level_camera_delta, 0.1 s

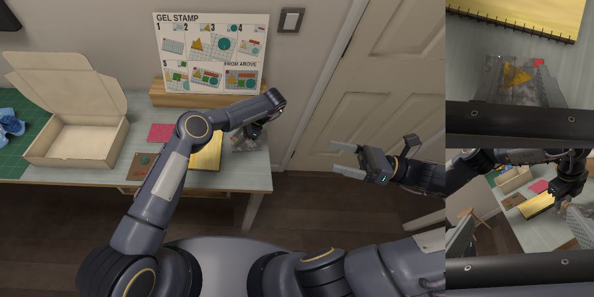R 315 472 312, -94 7 33, 34 32 88, 110. L 55 649 510, -51 86 -5, -9 0 100, 40. Base. Camera 682, 0 81 58, 100 0 0

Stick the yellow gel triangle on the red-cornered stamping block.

R500500500500500500500 L501492487497500499500 B500500500
